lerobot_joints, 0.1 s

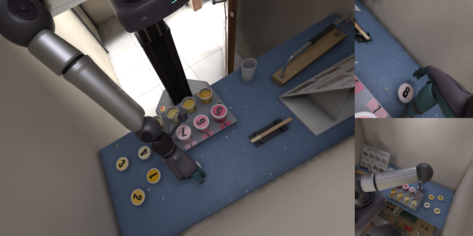R joints 50 82 36 85 47 -4 -112, 592 -143 59, 0 0 -100, 96 27 0, 88, tips 15 -5 124, 23 98 125, 6 98 125, -10 40 66, -21 40 59. Torso joints 875. Base. Camera 733 -88 697, -47 -2 -88, 43 87 -25
{"j1.pos": 49.9, "j2.pos": 81.6, "j3.pos": 36.1, "j4.pos": 85.1, "j5.pos": 46.7, "j6.pos": -3.8, "j7.pos": -112.1, "grip.pos": 92, "thumb_x.pos": 15.0, "thumb_y.pos": -4.9, "thumb_z.pos": 124.3, "index_x.pos": 23.4, "index_y.pos": 98.2, "index_z.pos": 125.3, "middle_x.pos": 6.4, "middle_y.pos": 98.1, "middle_z.pos": 125.2, "ring_x.pos": -9.6, "ring_y.pos": 40.4, "ring_z.pos": 65.9, "little_x.pos": -21.1, "little_y.pos": 39.5, "little_z.pos": 59.4, "t1.pos": 875.5, "forward.pos": 0.0, "left.pos": 0.0, "turn_left.pos": 0.0}

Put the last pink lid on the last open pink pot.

{"j1.pos": 50.0, "j2.pos": 83.5, "j3.pos": 36.6, "j4.pos": 83.8, "j5.pos": 45.9, "j6.pos": -4.4, "j7.pos": -112.1, "grip.pos": 92, "thumb_x.pos": 15.3, "thumb_y.pos": -4.9, "thumb_z.pos": 124.3, "index_x.pos": 23.3, "index_y.pos": 98.3, "index_z.pos": 125.3, "middle_x.pos": 6.3, "middle_y.pos": 97.9, "middle_z.pos": 125.1, "ring_x.pos": -9.7, "ring_y.pos": 40.5, "ring_z.pos": 65.8, "little_x.pos": -21.3, "little_y.pos": 39.5, "little_z.pos": 58.9, "t1.pos": 875.5, "forward.pos": -0.2, "left.pos": 0.0, "turn_left.pos": 0.0}
